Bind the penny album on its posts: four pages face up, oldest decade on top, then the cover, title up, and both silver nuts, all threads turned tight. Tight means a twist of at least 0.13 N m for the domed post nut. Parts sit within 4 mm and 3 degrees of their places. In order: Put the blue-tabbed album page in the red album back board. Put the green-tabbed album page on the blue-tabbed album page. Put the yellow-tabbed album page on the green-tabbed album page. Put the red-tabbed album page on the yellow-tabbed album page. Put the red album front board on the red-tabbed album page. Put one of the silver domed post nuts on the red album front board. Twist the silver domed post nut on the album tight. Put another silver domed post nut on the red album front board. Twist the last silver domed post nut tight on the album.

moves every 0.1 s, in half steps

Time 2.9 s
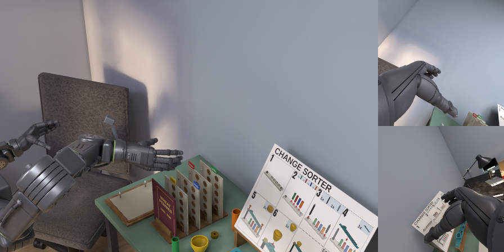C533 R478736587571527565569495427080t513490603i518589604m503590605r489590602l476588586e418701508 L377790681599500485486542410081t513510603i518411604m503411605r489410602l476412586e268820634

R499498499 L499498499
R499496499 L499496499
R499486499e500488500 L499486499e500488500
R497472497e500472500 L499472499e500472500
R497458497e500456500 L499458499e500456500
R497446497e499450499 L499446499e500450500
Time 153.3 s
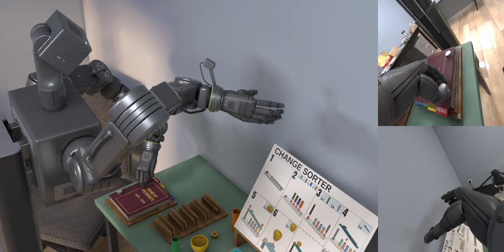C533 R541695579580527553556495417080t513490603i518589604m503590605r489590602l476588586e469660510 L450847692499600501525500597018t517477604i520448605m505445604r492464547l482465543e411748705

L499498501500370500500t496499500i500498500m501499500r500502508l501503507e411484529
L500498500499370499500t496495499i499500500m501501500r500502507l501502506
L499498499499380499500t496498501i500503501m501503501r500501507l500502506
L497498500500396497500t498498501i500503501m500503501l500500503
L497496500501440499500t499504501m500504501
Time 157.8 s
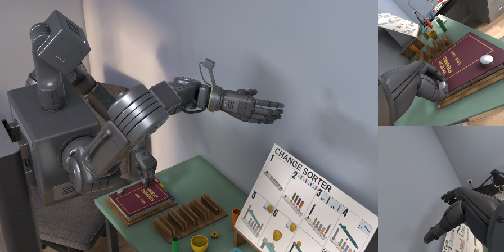C533 R541695579580527553556495417080t513490603i518589604m503590605r489590602l476588586e469660511 L450847692499600500430499571012t512471603i520447605m505447604r492466552l482467547e391745710

L500498497501556499500t502486495m500506498r500500498
L500498497501596499500i498509497r500500498l500500498e565510489
L500498497500618500500r500500498l500500498
L497498497500628500500
L497498497501630501500
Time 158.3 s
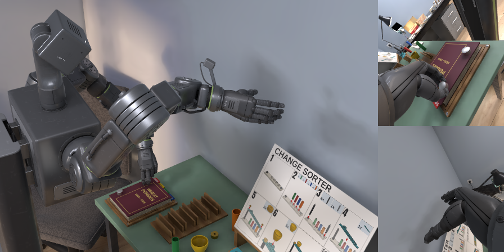C533 R542695580580527553556495417080t513490603i518589604m503590605r489590602l476588586e469660511 L451847692501600500488500599012t513472604i519447605m504448604r492467549l482467544e403748707

L497498497501630501500i499508498r500499499l500499499
L497498497501630501500
L497498497501630501500
L496500499501630501500
L496500499501630501500r500499499l500499499e568490466
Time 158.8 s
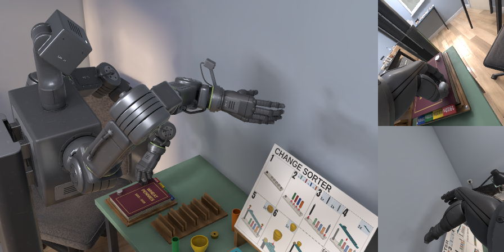C533 R542695579580527553556495417080t513490603i518589604m503590605r489590602l476588586e469660511 L451847692501600500576499565012t513472604i520448605m504448604r492466548l482466544e421749700

L496500499501622501500
L496500499501606501500
L494500500501562501500t500492498i500504499m500502499
L496500501501502501500t499500500i500501500m500499500r500501501l500501501
L496500501500444500500t499501500i500499500
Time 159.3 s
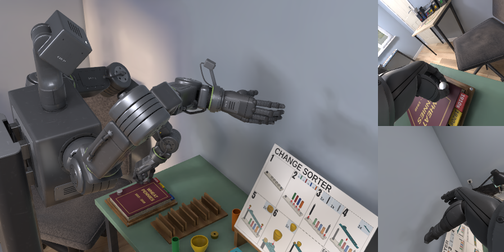C533 R542695579580527553556495417080t513490603i518589604m503590605r489590602l476588586e469660511 L451847692500600501600500509013t514473604i520448605m504449604r492465548l482465543e428746697

L496500501500404500500t500501500i499498500m500498500
L496500501500384500500t501502500i499497500m500498500
L497500503500374500500t502502500i500497500m500497500
L497500503499370499500i500499500
L496500501499370499500t502501500e428500535
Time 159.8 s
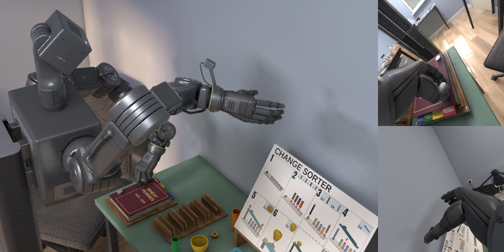C533 R542695579580527553556495417080t513490603i518589604m503590605r489590602l476588586e469660511 L451847692500600501560499580019t512477604i519444605m504445604r492466548l481466544e418749702

L497500500499370499500t502501500
L497498500499370499500i500499500
L499498501499370499500t500498500m501499501r500500507l501501506
L499498501499370499500t500492499i500502500m501502500r500500506l501501505
L499498501499380499500t500486496i500506499m500505499r500499502l501500502
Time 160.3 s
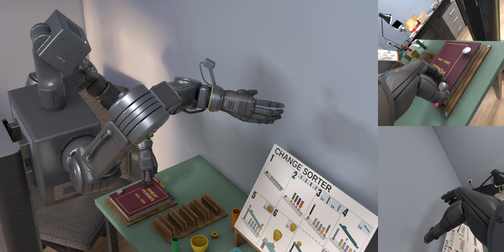C533 R541695579580527553556495417080t513490603i518589604m503590605r489590602l476588586e469660511 L451847692500600501476499597019t514476604i519445605m505444605r492466552l482467546e399747709

L499498499499396499500t501484495i499507498m500507498r500500498l500500498
L499498499499440499500i499507498
L500498497500498500500t503486495i499508498m500505498r500500498l500500498
L500498497500556500500t503488497i499507499m500504499r500500498l501499498
L500498497500596500500t503491498i499505499m500503499r500500498
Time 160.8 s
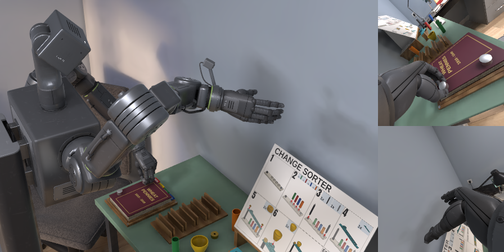C533 R541695580580527553556495417080t513490603i518589604m503590605r489590602l476588586e469660511 L451847692500600500439500579012t513472603i520447605m505448604r492466550l482467545e393746710

L500498497500618500500t502490497i499506498r500500498l500499498
L497500497500626500500t501488496i499507498m500503499
L497500497500628500500t501486495r499499498
L497500497501630501500t501485494i499508497m500504498l500499499e599508464
L497500497501630501500t501484494i499509497m500505498
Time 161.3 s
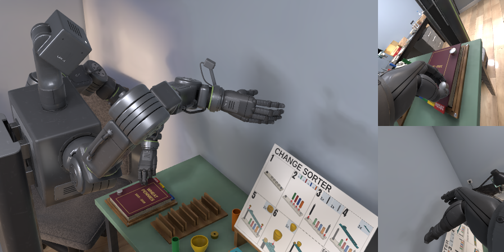C533 R542695579580527553556495417080t513490603i518589604m503590605r489590602l476588586e469660511 L451847692501600500527500596012t514473604i519447605m505448604r492465548l482465543e411749705

L497500497501630501500r500499499
L496500499501630501500
L496500499501630501500
L494500500501620501500
L494500500501604501500
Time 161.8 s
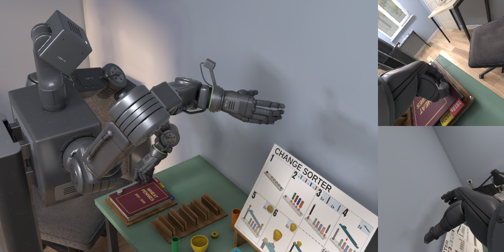C533 R542695579580527553556495417080t513490603i518589604m503590605r489590602l476588586e469660511 L451847692500600500595500532012t514473604i519447605m505449604r492465547l482465543e426748698

L496500501501560501500t500492498i500504499m500502500
L497500500500502500500t499500500i500499500m500499500
L496500501500444500500t500501500e490508504
L496500501500404500500t500502500i500498500m500498500
L499500501500406500500t501501500i500498500m500498500
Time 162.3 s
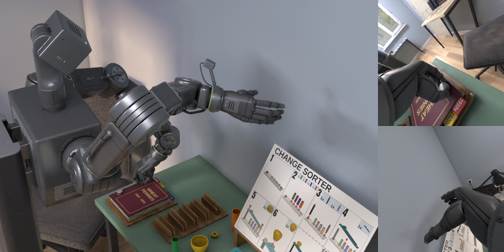C533 R542695579580527553556495417080t513490603i518589604m503590605r489590602l476588586e469660511 L451847692500600500594500534016t512476604i519446605m505448604r492465547l482465543e426748698

L499500501500438500500t502501500m500497500
L497500500
Lm500499500
hold
Lt502501500
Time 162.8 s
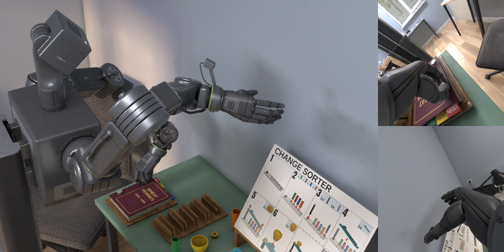C533 R542695579580527553556495417080t513490603i518589604m503590605r489590602l476588586e469660511 L451847692500600500581500558019t513476604i519444605m505445604r492465547l482465543e423749699

L497500500500476500500
L497500500500434500500t503501500
L497500500500398500500
L496500501500378500500
L499498501499372499500
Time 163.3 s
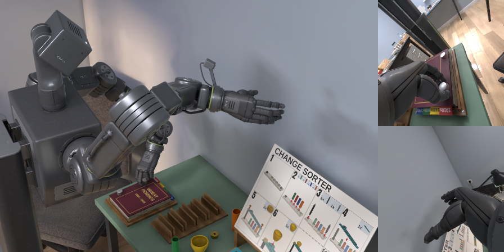C533 R542695579580527553556495417080t513490603i518589604m503590605r489590602l476588586e469660511 L451847692499600501543500590020t514477604i519445605m505445604r492465547l482465543e414749703

L499498501499370499500
L500498500499370499500t499498500r500502508l500503507
L499498499500370500500t498491498i500503499m500503499r500501507l500502506
L499498499500380500500t499485496i499506499m500506499r500500503l500501503e422482518
L499498499500396497500t500484495i499507498m500506498r500500498l501499498
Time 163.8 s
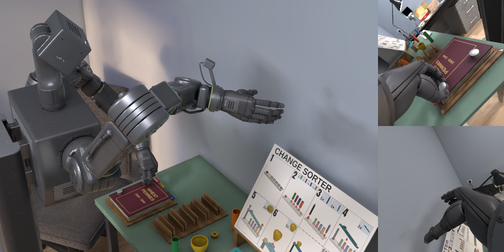C533 R541695579580527553556495417080t513490603i518589604m503590605r489590602l476588586e469660511 L450847692499600501450499586014t513473603i519447604m505447604r492466553l482467548e395746709

L499498499500440497500m500506498r500500498l501499498
L499498499500498497500i499506499m500507498r500500498l501499498
L500498497500556500500t502487496r500500498l500500498
L500498497500596500500l500500498
L499498499500618500500r500500498
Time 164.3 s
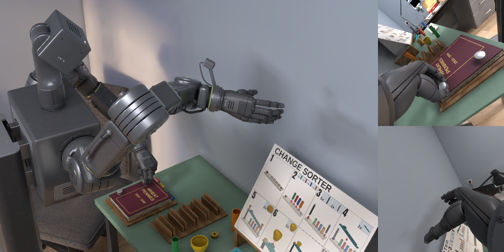C533 R541695579580527553556495417080t513490603i518589604m503590605r489590602l476588586e469660511 L451847692500600500452500588013t514473604i519448605m505448604r492466550l482466544e395747709

L499498499500626500500e598516476
L499498499500628500500
L499498499501630501500
L497500497501630501500t500486495i500506498r500499499l500499499
L497500497501630501500
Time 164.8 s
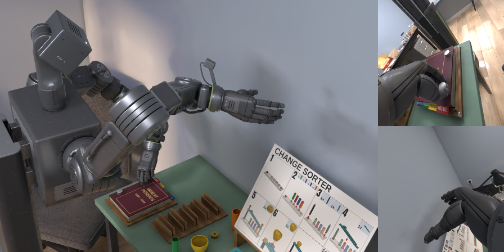C533 R542695579580527553556495417080t513490603i518589604m503590605r489590602l476588586e469660511 L451847692501600500536500593012t514473604i519448605m505448604r492466548l482466544e414749703

L497500497501630501500
L497500497501630501500
L499498499501620501500t498486495r499499499
L499498499501604501500e545482478
Lt499493498i500502499m500502499
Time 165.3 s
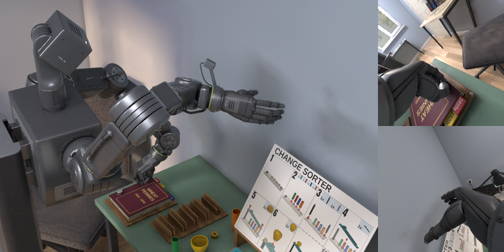C533 R542695579580527553556495417080t513490603i518589604m503590605r489590602l476588586e469660511 L451847692500600500598500517012t515473604i520448605m505449604r491464547l482465543e427747697

L497498500501502501500t501500500i500501500m500501500r501501501
L496500499500444500500t500501500i500499500m500499500
L497500500500404500500t500502500i500499500m500499500
L497500500500384500500t500501500i500498500m500498500
L497500503500374500500t501501500i500497500m500497500
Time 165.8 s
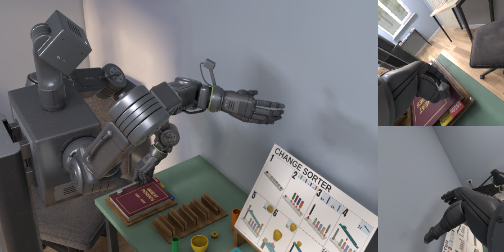C533 R542695579580527553556495417080t513490603i518589604m503590605r489590602l476588586e469660511 L451847692500600500586500551017t514476604i520447605m505447605r492465548l482465543e423749699

L497500503500372500500t502501500m500498500
L497500503500370500500i500499500
L497498500500370500500
L497498500499370499500t502501500e411486535
L499498501500370497500t498498500i500499500r499501507l500502507
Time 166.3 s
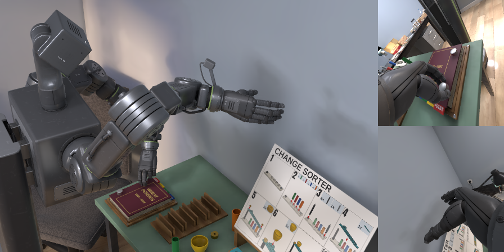C533 R541695579580527553556495417080t513490603i518589604m503590605r489590602l476588586e469660511 L451847692499600501515499599019t516477604i520445605m505445605r492465548l482465543e406749706

L499498501500370497500t498492498i499502499m500503499r499501506l500502506
L499498501499380499500t498486496i499505499m500506498r499500503l500501503
L499498499499396499500t500485495i499507498m499507497r500500498l501499498
Lt501486496m499506498
L500498497501498499500i499507498r500500498
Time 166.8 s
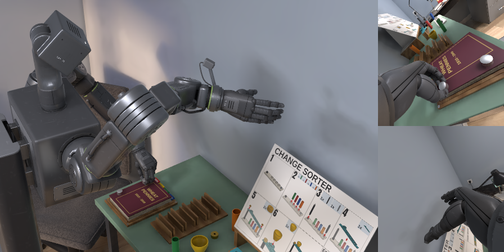C533 R541695580580527553556495417080t513490603i518589604m503590605r489590602l476588586e469661511 L450847692499600500432499574013t512472603i520446604m505448604r491466552l482466547e391745710

L500498497500556500500t503487496r500500498l500500498
L500498497500596500500t503486495m500506498r500500498
L500498497500618500500i499507498r500499498l500500498
L499498499500628500500
L497498497500630500500
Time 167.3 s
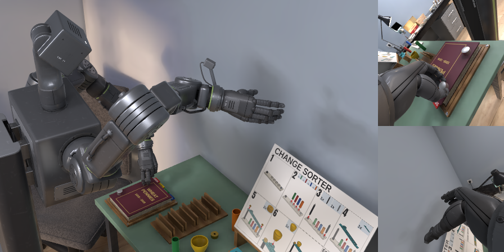C533 R542695580580527553556495417080t513490603i518589604m503590605r489590602l476588586e469660511 L451847692500600500488500599011t514472603i520447604m504448604r492465549l482466544e402748707

L497498497500630500500t500486495r500499499l500499499
L497498497501630501500e594504461
L497498497501630501500
L494498497501630501500
L496498499501630501500
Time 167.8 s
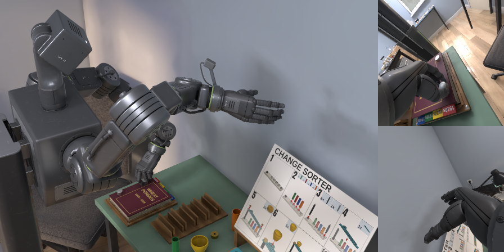C533 R542695579580527553556495417080t513490603i518589604m503590605r489590602l476588586e469660511 L451847692501600500576499565011t515472603i520447604m504449604r492465548l482465543e421749700

L496498499501622501500
L496498499501604501500
Lt499493498i499503499m500502499
L494498500501502501500t499500500i500501500m500499500
L494498500501446501500t500501500i500499500
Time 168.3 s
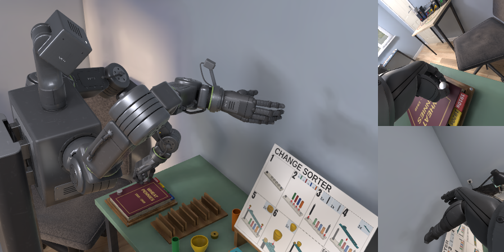C533 R542695579580527553556495417080t513490603i518589604m503590605r489590602l476588586e469660511 L451847692500600500600500507012t515473604i520447604m504449604r492465548l482465543e427747697

L496498501500404500500t500501500i500498500m500498500
L497500500500384500500t501501500i500497500m500497500e462514518
L499500501500374500500i500498500
L499500501500394500500i500501500
L497498503497436500500t502499499
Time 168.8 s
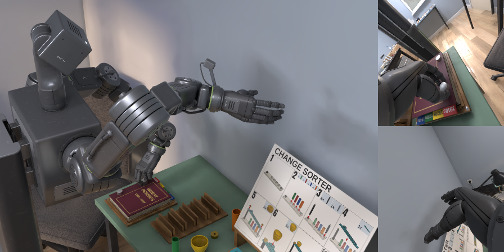C533 R542695579580527553556495417080t513490603i518589604m503590605r489590602l476588586e469660511 L451847692500600501562499578019t514476604i520445604m504445604r492465548l482465543e418749701

hold
hold
L499500499500498500500
hold
hold
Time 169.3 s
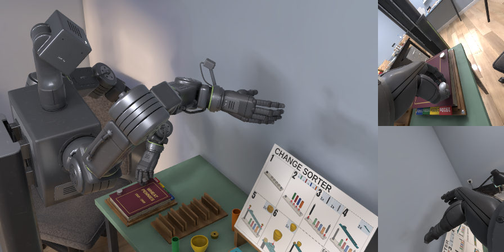C533 R542695579580527553556495417080t513490603i518589604m503590605r489590602l476588586e469660511 L451847692499600500553500585017t515476603i520446604m504445604r492465548l482465543e416750702

L499498499501456499500t499500500
L499498499501414499500
L497498500500382500500
L496498501500374500500t498503501i500497501m501497501r500502508l501502507
L497498500499370499500t499496499i500500501m501500500r500502507
